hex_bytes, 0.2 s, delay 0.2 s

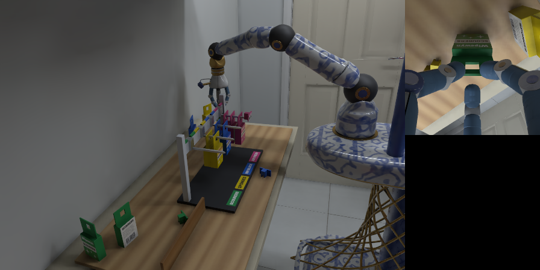R 43 526 1444, 0 100 0, 8 0 100, 19, tips 0 -17 147, 15 9 147, -16 9 146. Base. Camera 673, -3 42 91, 100 7 0

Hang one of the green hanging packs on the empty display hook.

80180180B800800800F9280082B8007D87E88018297EA801800800800
